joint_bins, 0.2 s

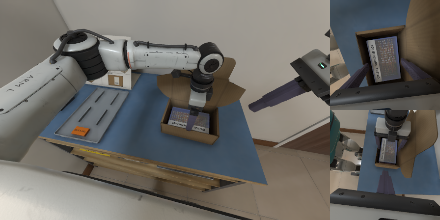R joints 128 62 -117 106 -54 74 -48, 434 -217 213, 5 43 -90, 100 -7 2, 0. L joints 94 6 -94 83 92 -86 -16, 460 -35 85, 5 0 -100, 100 -6 5, 120. Torso joints 313. Base. Head 12 50. Camera 145 16 478, 63 13 -77, 21 -98 0

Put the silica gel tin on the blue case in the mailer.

128 128 128 128 128 128 128 0 136 142 135 145 131 121 131 240 128 128 128 128 128 128
